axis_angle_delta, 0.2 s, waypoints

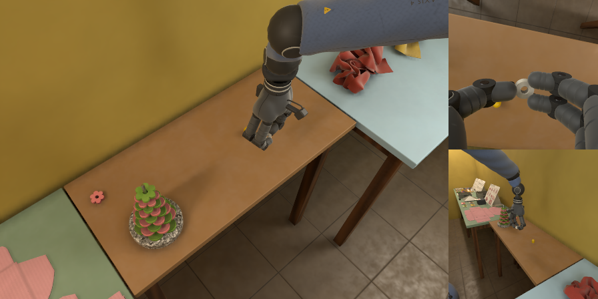R 344 -779 138, 2 3 -100, 58 82 4, 12, tips 0 -19 158, 15 15 160, -15 16 161. Base. Camera 378 -192 893, 8 -57 -82, -99 -13 0

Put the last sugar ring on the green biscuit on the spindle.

position: 3.7 3.1 2.0; rotation: 0.96 -0.28 0.10 0.5; gripper: 0.0; thumb: 0.0 0.5 -0.3; index: 0.0 -0.4 -0.3; middle: 0.0 -0.6 -0.3
base: 0.0 0.0 0.0
